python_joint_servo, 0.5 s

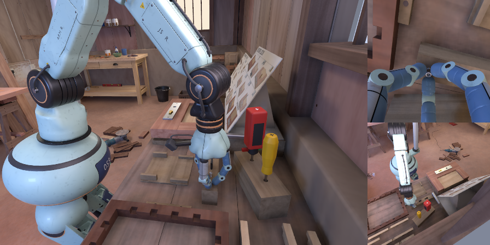R joints 31 30 103 6 40 -95, 413 -259 65, 1 -1 -100, 50 86 0, 8, tips 0 -12 146, 10 6 147, -11 6 147. Torso joints 273. Base. Camera 333 -657 417, 5 91 -42, 100 -8 -6
arm.servo_j([0.540, 0.522, 1.795, 0.105, 0.698, -1.660])
arm.gripper.move(0.008)
arm.move_thumb(0.000, -0.012, 0.146)
arm.move_index(0.010, 0.006, 0.147)
arm.move_middle(-0.011, 0.006, 0.147)
torso.move(0.273)
base.move(0.000, 0.000, 0.000)

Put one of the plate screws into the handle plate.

arm.gripper.move(0.000)
arm.move_thumb(0.000, -0.006, 0.144)
arm.move_index(0.002, 0.001, 0.142)
arm.move_middle(-0.003, 0.001, 0.143)
